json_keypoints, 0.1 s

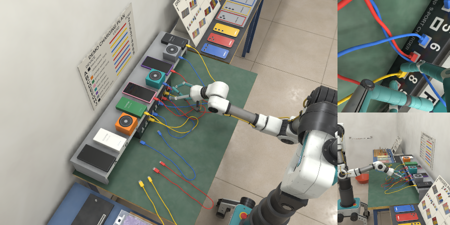R 658 -331 33, 82 1 -58, 58 0 82, 49, tips 0 53 154, 17 10 199, -18 10 199. Base. Camera 223 572 1385, 25 -49 -83, -90 -44 -1
{"arm": {"points": [559.7, -331.6, 101.8, 638.0, -331.0, 4.4, 677.8, -330.7, 61.1], "thumb": [0.0, 53.5, 154.0], "index": [17.0, 9.7, 199.4], "middle": [-17.6, 9.5, 199.3]}, "base": [0.0, 0.0, 0.000]}

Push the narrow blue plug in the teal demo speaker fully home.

{"arm": {"points": [530.5, -338.4, 125.2, 608.6, -337.8, 27.6, 648.8, -337.5, 84.9], "index": [17.3, 10.0, 199.5], "middle": [-17.1, 9.1, 198.8]}, "base": [0.1, -0.1, 0.000]}
